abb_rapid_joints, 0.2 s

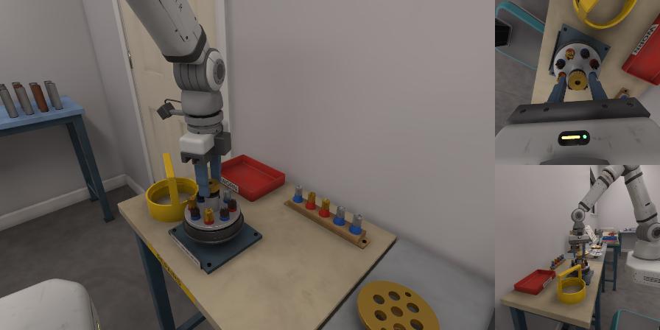R joints -35 20 120 0 41 -92, 420 255 942, 1 0 -100, 79 61 0, 43. Torso joints 486. Base. Camera 227 -193 1243, 47 74 -47, 84 -54 -1
MoveAbsJ [-35.4,19.6,119.6,-0.3,40.6,-91.7], vmax, fine, tool0;
g_MoveTo 43.4;
Set_torso [486.3];
Set_base [0.0,0.0,0.0];

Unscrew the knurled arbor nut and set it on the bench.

MoveAbsJ [-35.3,19.6,119.7,-0.1,40.5,-62.7], vmax, fine, tool0;
Set_base [0.3,0.0,0.0];
